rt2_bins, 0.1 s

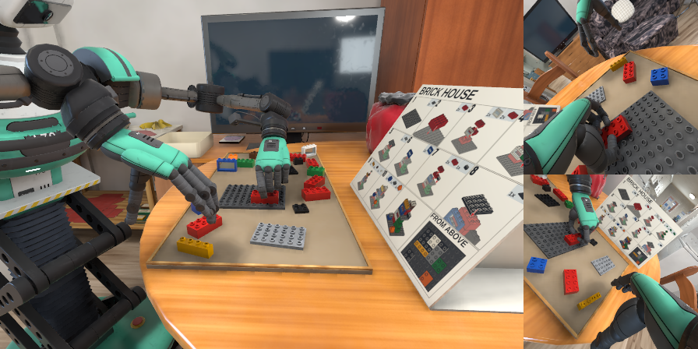R 499 -26 99, 0 0 -100, 82 57 0, 96, tips 15 -12 123, 21 106 124, 4 106 125, -13 107 122, -28 104 102. L 544 225 27, 1 -1 -100, -30 95 -1, 8, tips 18 -31 105, 18 -63 106, 6 -45 63, -10 -43 55, -22 -42 50. Base. Camera 778 -288 287, -40 85 -34, 91 42 -3

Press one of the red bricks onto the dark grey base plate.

0 128 128 128 128 128 128 0 128 128 128 128 128 128 128 128 128 128 128 128 128 128 128 128 128 129 128 128 128 223 128 129 128 128 127 128 128 128 128 128 128 128 128 128 128 128 128 128
